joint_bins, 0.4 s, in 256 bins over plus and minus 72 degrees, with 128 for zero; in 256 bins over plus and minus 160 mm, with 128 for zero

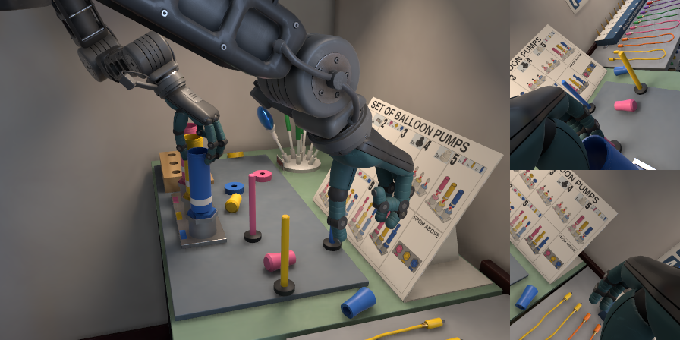R joints 54 90 -85 102 82 -23 0, 464 -488 1014, 0 -1 -100, 97 26 0, 59, tips 15 10 124, 24 84 125, 6 84 125, -10 40 66. L joints 18 22 -70 118 1 -74 42, 326 -64 964, 0 1 -100, -82 57 0, 38, tips 16 -18 124, 24 -70 126, 7 -72 125, -10 -40 59. Torso joints 532. Base. Camera 209 -912 1285, 25 89 -38, 96 -27 -1

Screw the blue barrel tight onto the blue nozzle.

128 128 128 128 128 128 128 158 128 128 128 128 128 128 128 128 128 128 128 128 161 137 114 115 206 157 43 60 128 125 127 128 129 128 127 130 128 128 127 127 128 128 128 128
